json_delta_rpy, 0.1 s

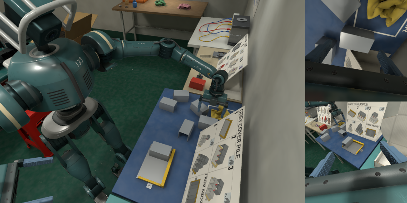R 327 -252 335, 49 80 -35, 86 -52 1, 110. L 540 449 107, 4 -16 -99, 97 25 -1, 110. Base. Camera 700 -232 826, -45 56 -70, 80 60 -4

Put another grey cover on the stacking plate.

{"left": {"position": {"x": 1.5, "y": -4.2, "z": -10.4}, "rotation": {"roll": -0.7, "pitch": -0.4, "yaw": -0.1}}}
